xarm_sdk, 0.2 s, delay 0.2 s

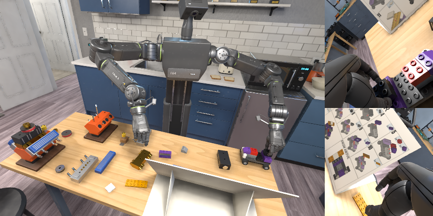R 563 -181 1042, 0 0 -100, 94 34 0, 18, tips 13 18 105, 13 60 105, 6 36 62, -9 34 55, -18 33 50. L 474 422 932, 0 1 -100, -98 19 0, 17, tips 12 -18 104, 12 -58 105, 6 -38 53, -9 -36 47, -18 -35 43. Base. Camera 1072 -106 1508, -86 -1 -51, -4 100 4
right.set_servo_cartesian([563.5, -180.5, 1041.8, -179.9, -0.1, 110.1])
right.set_gripper_position(186)
right.move_thumb(13.2, 18.2, 105.0)
right.move_index(12.7, 60.4, 105.5)
right.move_middle(5.6, 36.5, 62.4)
right.move_ring(-8.6, 33.8, 55.4)
right.move_little(-18.1, 32.7, 49.9)
left.set_servo_cartesian([474.2, 422.3, 932.0, 179.9, 0.7, -101.0])
left.set_gripper_position(176)
left.move_thumb(12.1, -18.4, 104.3)
left.move_index(12.5, -57.6, 105.1)
left.move_middle(5.7, -37.7, 53.1)
left.move_ring(-8.8, -35.7, 47.2)
left.move_little(-18.5, -35.4, 43.0)
base.move(0.0, 0.0, 0.0)

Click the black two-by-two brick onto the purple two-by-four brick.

right.set_gripper_position(187)
right.move_thumb(13.0, 18.1, 105.0)
right.move_middle(5.6, 36.3, 62.2)
right.move_ring(-8.6, 33.9, 55.6)
right.move_little(-17.4, 32.8, 49.1)
left.set_servo_cartesian([476.3, 421.9, 931.1, 179.9, 0.7, -101.0])
left.set_gripper_position(13)
left.move_thumb(13.3, -30.5, 101.9)
left.move_index(14.1, -45.9, 102.2)
left.move_middle(5.7, -37.2, 53.4)
left.move_ring(-8.5, -35.4, 47.4)
left.move_little(-18.2, -35.5, 43.0)
